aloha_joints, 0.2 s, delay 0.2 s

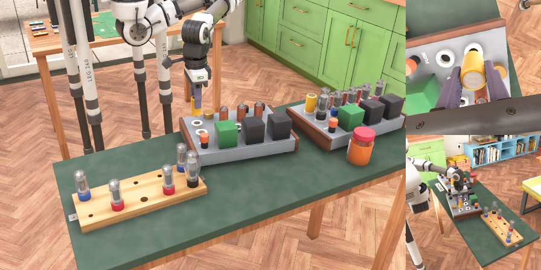R joints -84 104 84 139 76 83 50, 545 66 145, 0 0 -100, -96 27 0, 31. Torso joints 631. Base. Camera 1504 -473 729, -73 42 -54, 51 86 -1
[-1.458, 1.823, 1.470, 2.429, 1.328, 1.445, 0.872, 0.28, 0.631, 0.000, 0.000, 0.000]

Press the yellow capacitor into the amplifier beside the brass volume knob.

[-1.455, 1.813, 1.502, 2.433, 1.361, 1.433, 0.870, 0.19, 0.631, 0.000, 0.000, 0.000]
